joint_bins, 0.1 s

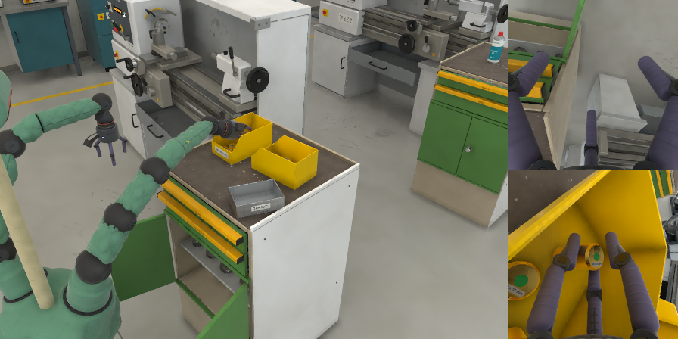R joints 14 31 10 47 -53 33 130, 781 -553 744, 71 -49 -50, 41 -28 87, 34. L joints -37 31 1 69 -16 91 39, 492 -55 740, 0 0 -100, 0 100 0, 102. Torso joints 13. Camera -917 -928 1707, 82 17 -55, 19 -98 -1

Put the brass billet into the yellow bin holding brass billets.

128 128 128 128 128 128 128 119 128 128 128 128 128 128 128 255 128
